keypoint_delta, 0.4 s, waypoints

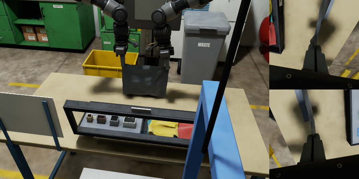R -67 651 1125, 3 100 0, -16 0 -99, 2. L 182 650 1086, 21 98 -3, 15 0 99, 2. Base. Camera 884, 0 60 80, 100 0 0

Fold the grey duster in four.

R495529472500501495502501503 L495530472499501495501500503 B500500500
